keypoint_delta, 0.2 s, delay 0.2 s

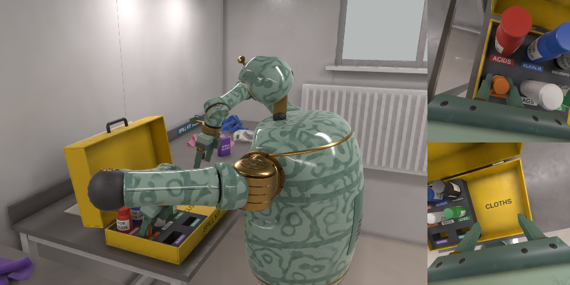R -44 472 1284, -24 96 11, 42 0 91, 80. L -214 599 1027, -39 91 17, 41 0 91, 29. Base. Camera 667, 0 30 96, 100 1 0

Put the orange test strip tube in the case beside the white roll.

R500500500 L500500500506500512495500488 B500500500
